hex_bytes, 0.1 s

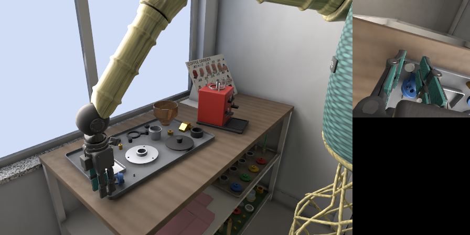R -221 502 576, 0 100 2, -73 -2 69, 31. Base. Camera 1327, 0 42 91, 100 -1 0

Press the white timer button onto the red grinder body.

7FC80381C800800800B81800800800
